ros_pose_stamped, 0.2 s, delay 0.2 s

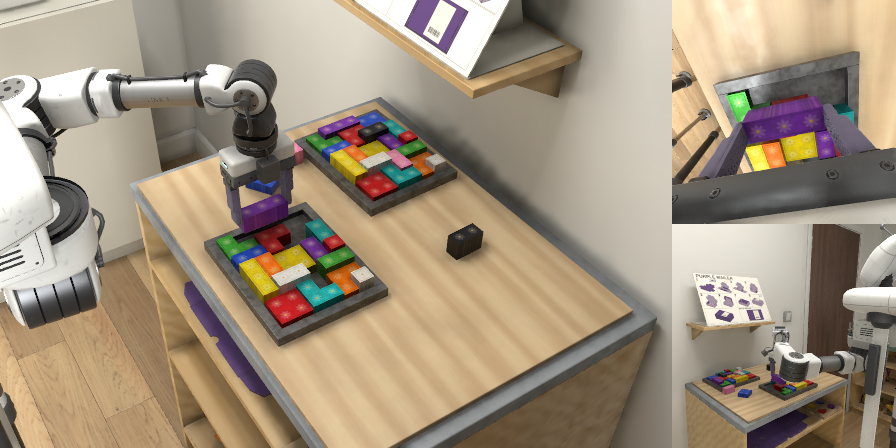R 604 143 100, 1 -1 -100, 100 1 1, 82. Base. Camera 148 -792 953, 41 64 -65, 84 -54 0
pose: {position: {x: 0.6040, y: 0.1430, z: 0.0997}, orientation: {x: 0.704, y: 0.710, z: -0.001, w: 0.005}}
gripper: {position: 0.0820}
base: {forward: 0.0000, left: 0.0000, turn_left: 0.000}

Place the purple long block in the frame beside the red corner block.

pose: {position: {x: 0.5996, y: 0.1599, z: 0.0842}, orientation: {x: 0.708, y: 0.706, z: -0.003, w: 0.005}}
gripper: {position: 0.0709}
base: {forward: -0.0002, left: 0.0002, turn_left: 0.000}
